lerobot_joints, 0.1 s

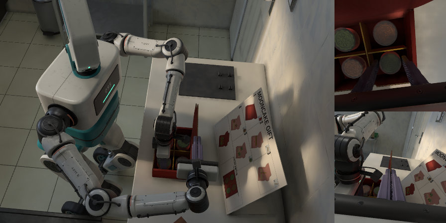R joints 79 33 -60 59 143 -89 -73, 527 -74 248, -26 93 -26, 96 27 0, 2. L joints 109 -4 -110 84 110 -72 98, 414 -79 32, 4 1 -100, 27 -96 0, 63. Torso joints 256. Base. Camera 613 -734 1256, -18 58 -79, 94 34 4
{"right_j1.pos": 79.4, "right_j2.pos": 33.5, "right_j3.pos": -59.8, "right_j4.pos": 59.2, "right_j5.pos": 143.5, "right_j6.pos": -89.5, "right_j7.pos": -73.4, "right_grip.pos": 2, "left_j1.pos": 109.4, "left_j2.pos": -4.3, "left_j3.pos": -110.0, "left_j4.pos": 84.1, "left_j5.pos": 110.3, "left_j6.pos": -72.4, "left_j7.pos": 97.9, "left_grip.pos": 49, "t1.pos": 256.2, "forward.pos": 0.0, "left.pos": 0.0, "turn_left.pos": 0.0}

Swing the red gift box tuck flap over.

{"right_j1.pos": 77.5, "right_j2.pos": 36.1, "right_j3.pos": -58.2, "right_j4.pos": 64.6, "right_j5.pos": 142.7, "right_j6.pos": -86.7, "right_j7.pos": -76.3, "right_grip.pos": 0, "left_j1.pos": 110.8, "left_j2.pos": -3.7, "left_j3.pos": -108.5, "left_j4.pos": 84.1, "left_j5.pos": 111.3, "left_j6.pos": -74.2, "left_j7.pos": 97.5, "left_grip.pos": 49, "t1.pos": 256.2, "forward.pos": 0.0, "left.pos": 0.0, "turn_left.pos": 0.0}
